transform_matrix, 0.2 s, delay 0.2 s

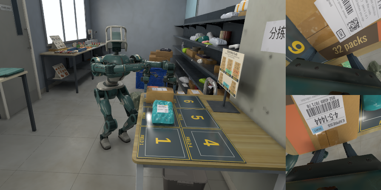R 484 38 811, 12 -14 -98, 79 -58 18, 58. L 552 249 800, -1 4 -100, -99 -17 0, 92. Base. Camera 1708 -830 1307, -78 53 -34, 56 83 3
right matrix: 0.598 0.792 0.125 0.484 0.801 -0.583 -0.138 0.038 -0.036 0.182 -0.983 0.811; gripper: 0.058
left matrix: 0.171 -0.985 -0.006 0.552 -0.984 -0.172 0.037 0.249 -0.037 0.000 -0.999 0.800; gripper: 0.092
base: 0.000 0.000 0.000

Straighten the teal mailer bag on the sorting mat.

right matrix: 0.592 0.797 0.118 0.478 0.805 -0.577 -0.136 0.025 -0.040 0.175 -0.984 0.815; gripper: 0.092
left matrix: 0.158 -0.987 -0.006 0.551 -0.987 -0.158 0.037 0.268 -0.038 0.000 -0.999 0.805
